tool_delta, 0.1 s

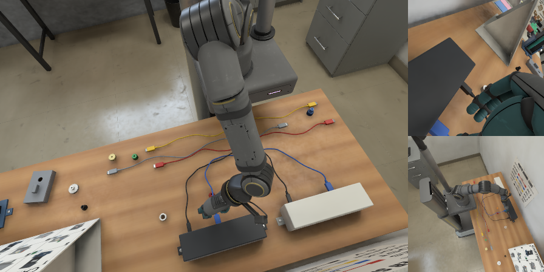R -22 674 123, 0 100 0, -98 0 -22, 25, tips 12 20 105, 17 58 105, 3 58 105. Base. Camera 769, -7 87 49, 100 8 0

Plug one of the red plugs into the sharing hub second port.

R490499477500499500506t500497500i500503500m500503500 B500500500
